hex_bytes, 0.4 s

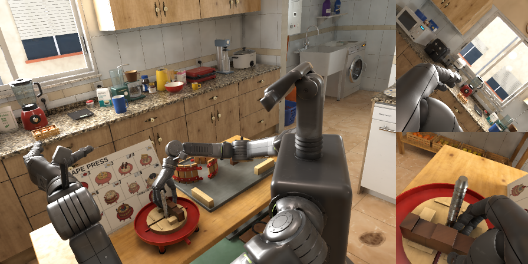R -186 701 890, 22 92 -32, -81 -1 -59, 31, tips 15 23 124, 24 69 126, 7 69 126, -10 42 57, -22 41 51. L -345 269 574, 1 -2 100, 99 16 0, 96, tips 15 12 123, 21 -106 124, 4 -106 125, -13 -107 122, -28 -104 102. Base. Camera 1622, -4 41 91, 100 10 0

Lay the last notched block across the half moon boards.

8177FD7BF800800800A247FE80C8007F380B8008008008008008008358087F4845800800800800800800000800800800800800800800800800800800800800800800800800800
